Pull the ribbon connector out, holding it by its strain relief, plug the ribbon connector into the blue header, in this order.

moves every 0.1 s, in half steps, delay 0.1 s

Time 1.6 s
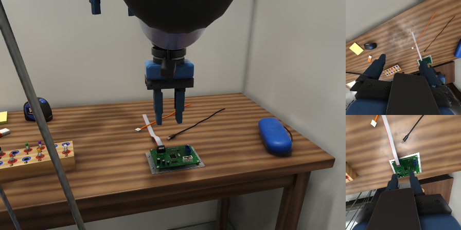C524 R495569390500600499598500521034e499494312 L461513441500600500594500467094e423480375

R487550505500492502500
R496528501
R498510500
R500502500502500500500 L500498498
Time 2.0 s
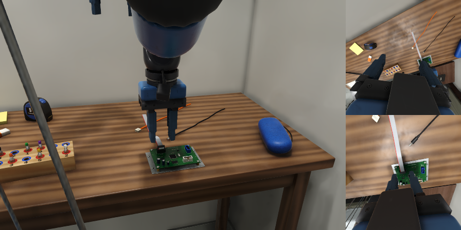C524 R493577390500600499597501525034e498493315 L461513441500600500594500467094e423480375

hold
hold
hold
R498506500
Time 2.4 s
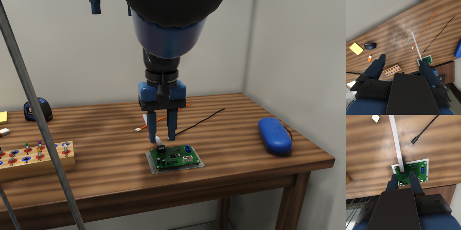C524 R493577390500600500597500525034e498493315 L461513441500600500594500467094e423480375

R498512500
R498516502
R498518500
R500514500
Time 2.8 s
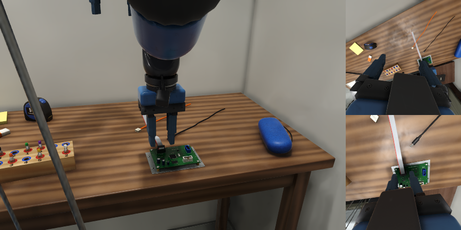C524 R493580391500600500597500525034e498493316 L461513441500600500594500467094e423480375

R500510500
R500506500
R500504500
hold
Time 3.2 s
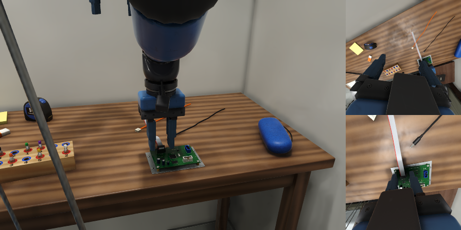C524 R493582391500600500597500525034e498493317 L461513441500600500594500467094e423480375

hold
R500498500500500500466
hold
hold
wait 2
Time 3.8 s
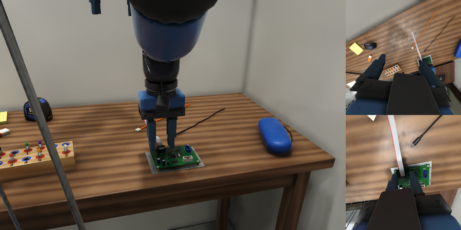C524 R493582391500600500597500525028e498493317 L461513441500600500594500467094e423480375

R502500500
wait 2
R502498500
R500494500
R500490500
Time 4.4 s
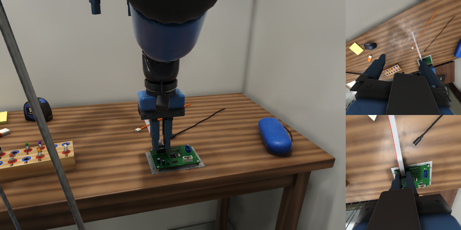C524 R492582391500600500597500525016e498493317 L461513441500600500594500467094e423480375

R500486500
R500480500
R500476500
R500480500
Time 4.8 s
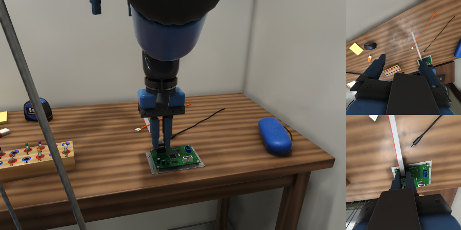C524 R492579391500600500597500525016e498493316 L461513441500600500594500467094e423480375

hold
hold
hold
hold
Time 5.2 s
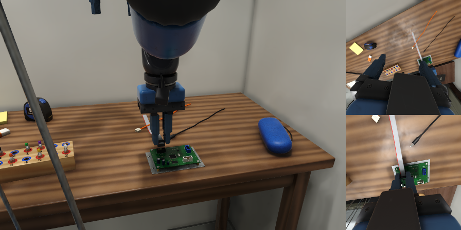C524 R492578391500600500597500525016e498493316 L461513441500600500594500467094e423480375

R500500500
hold
R500484498
R500466498
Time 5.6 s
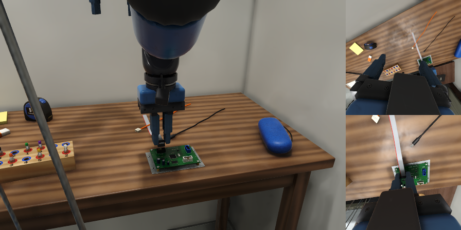C524 R492577391500600500597500525016e498493315 L461513441500600500594500467094e423480375

R500446500
R500432502
R500422500
R500420498
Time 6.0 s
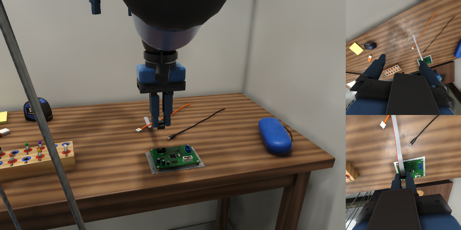C524 R492563391500600500597500525016e498494312 L461513441500600500594500467094e423480375

R502426500498506498500
R506436501498514498500
R511456502500524500500
R515478503500532500500
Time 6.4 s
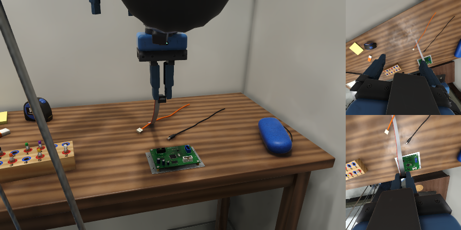C524 R494549391500600500599500514016e498494311 L461513441500600500594500467094e423480375

R515492503500534500500
R515496503500536500500
R514498501500536500500
R514500501500536500500
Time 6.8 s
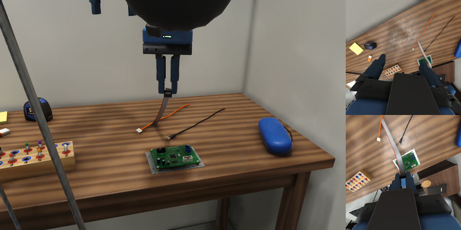C524 R497548392500600500600500491016e499494312 L461513441500600500594500467094e423480375

R516500501500536500500
R517500503500536500500
R515500503500536500500
R514500501500536500500
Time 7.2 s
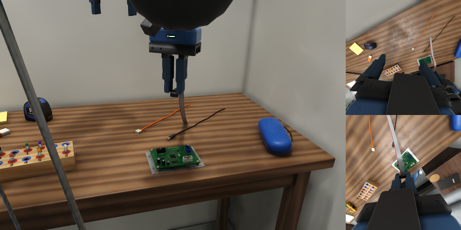C524 R501548392500600500592500460016e500494313 L461513441500600500594500467094e423480375

R516500501500536500500
R516500501500534500500
R514498501500534500500
R514500501500536498500
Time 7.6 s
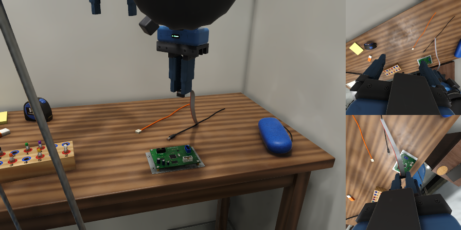C524 R504548393500600500578500437016e500494313 L461513441500600500594500467094e423480375

R515508503500536498500
R515518503500536500500
R517534503502536500500
R516548501502536500500
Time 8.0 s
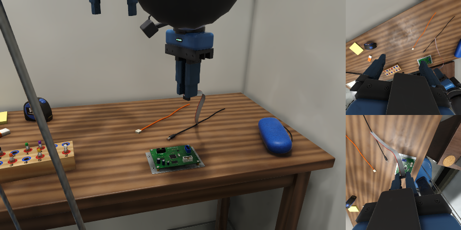C524 R508553393500600500557500418016e501494314 L461513441500600500594500467094e423480375

R514558501500536500500
R514564501500534500500
R514564501502530500500
R513558502502526500500
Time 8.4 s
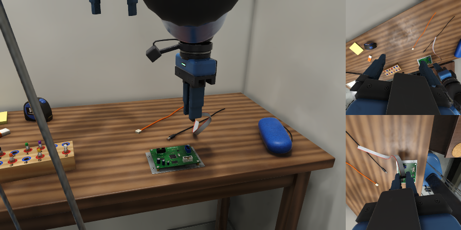C524 R511567394500600500534500406016e502493316 L461513441500600500594500467094e423480375

R506544501502518500500
R504530499500510500500
R502514500500504500500
hold
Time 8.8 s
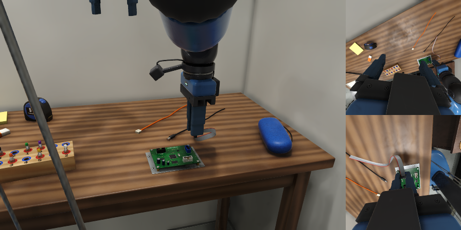C524 R512574394500600500525500403016e502493318 L461513441500600500594500467094e423480375

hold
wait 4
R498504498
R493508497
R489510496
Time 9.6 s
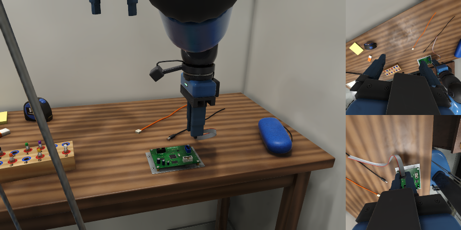C524 R512574394500600500525500403016e502493318 L461513441500600500594500467094e423480375

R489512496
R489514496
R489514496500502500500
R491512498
